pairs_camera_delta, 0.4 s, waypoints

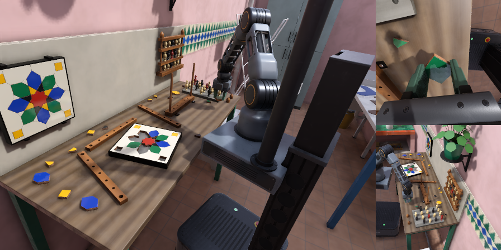R 190 -170 1302, -10 85 51, 90 30 -33, 42. Base. Camera 561, 10 -86 -50

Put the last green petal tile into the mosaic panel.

position x=-119 y=+45 z=-110 rotation rx=+1.2 ry=-15.6 rz=-8.5 grip=-10 | base forward=+0 left=+0 turn_left=+0.0
